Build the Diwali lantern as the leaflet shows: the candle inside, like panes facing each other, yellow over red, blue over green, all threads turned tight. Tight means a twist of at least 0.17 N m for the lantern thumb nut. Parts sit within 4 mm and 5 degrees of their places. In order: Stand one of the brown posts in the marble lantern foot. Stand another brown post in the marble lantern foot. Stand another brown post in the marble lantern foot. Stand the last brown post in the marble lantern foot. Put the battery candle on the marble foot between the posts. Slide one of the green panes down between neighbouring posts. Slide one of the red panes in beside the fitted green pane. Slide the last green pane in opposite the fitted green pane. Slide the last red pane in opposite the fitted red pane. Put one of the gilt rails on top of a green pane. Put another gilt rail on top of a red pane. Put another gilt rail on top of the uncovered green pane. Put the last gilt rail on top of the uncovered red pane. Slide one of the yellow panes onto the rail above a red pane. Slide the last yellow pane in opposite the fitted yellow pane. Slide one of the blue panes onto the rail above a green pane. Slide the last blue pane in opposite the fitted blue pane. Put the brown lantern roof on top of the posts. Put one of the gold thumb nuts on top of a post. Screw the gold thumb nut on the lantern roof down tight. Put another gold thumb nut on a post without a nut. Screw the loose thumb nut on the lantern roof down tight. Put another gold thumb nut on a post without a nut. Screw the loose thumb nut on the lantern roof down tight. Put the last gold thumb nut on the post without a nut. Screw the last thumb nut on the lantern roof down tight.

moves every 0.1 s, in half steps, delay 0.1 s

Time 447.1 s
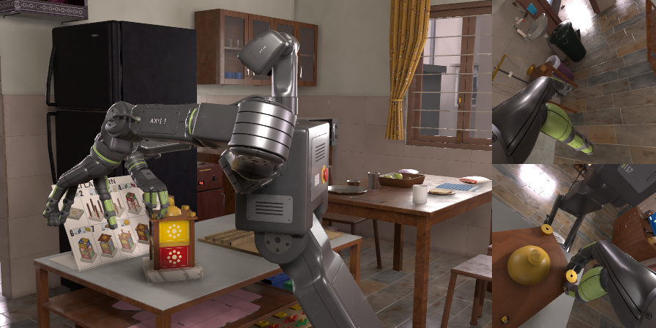C507 R431594671499600500575501434022t515528624i524566625m506566625r490540566l479540559e481536702 L422566519500600500595500469096t515512623i521394624m504394625r487393622l472396602e505518465

R502498504499602502500t502515495i499493498m500493497e573498556
R503498502499612502500t502513496i499493498r500500497
R503498502499616502500t502513496i499492498m499493498r500500497l501501498e591486551
R503498502499614502500l501501498
R502498501499604502500r500500497l501501498
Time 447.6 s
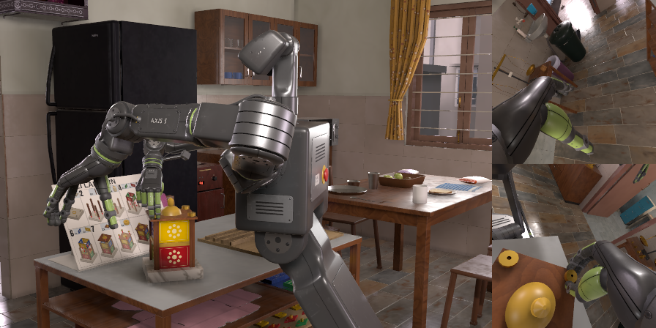C507 R431594672500600501492501400017t514531623i524563625m506563625r490540562l479540556e500535716 L422566519500600500595500469096t515512623i521394624m504394625r487393622l472396602e505518465

R502498501499594502500r500500497l500500498e563470519
R502498501499584502500e544454507
R502498501499572502500t504513497r500501497l500500498
R502498501500562500500
R503498500500558500500e508482499
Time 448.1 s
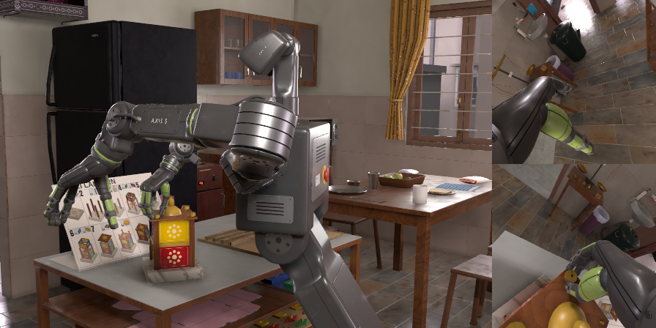C507 R431594672499600500420499440016t513531624i524563625m505562625r490540558l479541553e515526720 L422566519500600500595500469096t515512623i521394624m504394625r487393622l472396602e505518465

R503500500500560500500t503513496r500501499l500501499e503512502
R503500500500566500500e496534505
R502498501500572500500e486540502
R499498502500578500500r499501499
R500500500500590500500
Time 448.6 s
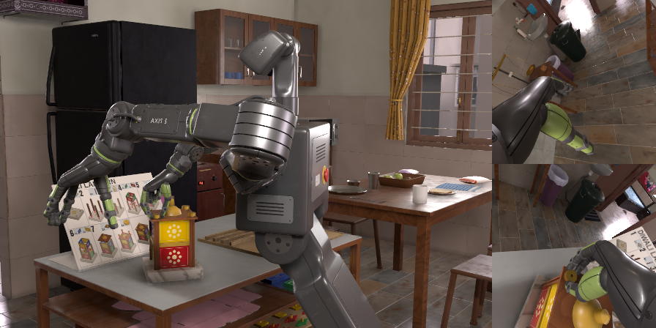C507 R431594672499600499400499494016t514532624i524563625m505562625r490542557l478542551e515529721 L422566519500600500595500469096t515512623i521394624m504394625r487393622l472396602e505519465

R500500500501602498500
R500500500501610498500
R500500500501614498500e397494445
R502500501501616498500
R503500500501618498500e412486434
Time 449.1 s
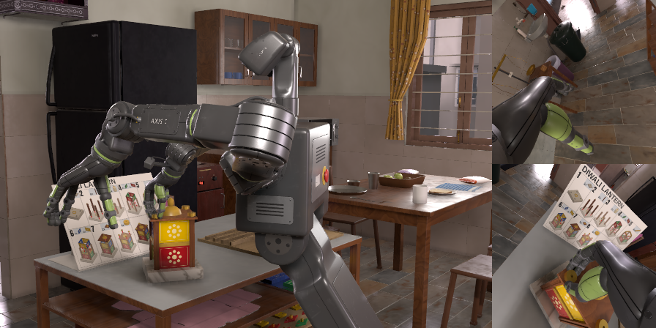C507 R431594672499600499437500578016t514531624i524563625m505562625r490542556l478542551e494529712 L422566519500600500595500469096t515512623i521394624m504394625r487393622l472396602e505519465

R503500500501618498500e421450421
R503500502501618498500e434446420
R503498502500618497500e450462432
R503498502498612499500e463478446
R503498502498574499500t506514496r500501500
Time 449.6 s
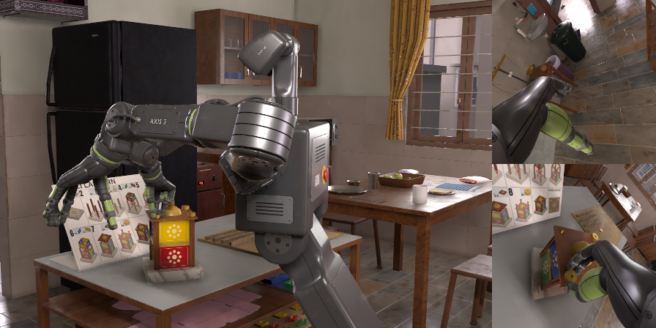C507 R431594671498600500540501592016t512531624i524562625m505562625r490542556l478542551e476521694 L422566519500600500595500469096t515512623i521394624m504394625r487393622l472396602e505518465

R504498501498530499500
R504498501
hold
R502498501500498500500t506511497i498494498m501496498
R502500501500490500500t502504499i499498499m500498499
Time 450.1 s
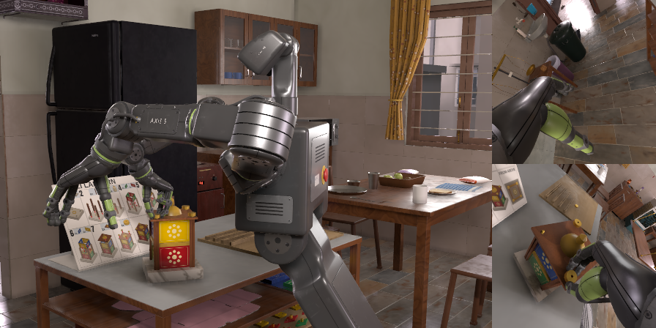C507 R431594671499600500568501574016t512531624i524562625m505562625r490543556l478542551e473520690 L422566519500600500595500469096t515512623i521394624m504394625r487393622l472396602e505518465

R503500502500476500500t500499500i500501500m500501500e503490500
R503498502500450500500t499497500i500503500m499503500
R503498502500422500500t499495500i500505500m500505500
R503500502500402500500t500494500i500506500m500507500r500500503l500499503e533472526
R503500502500392500500t501494500r500499504
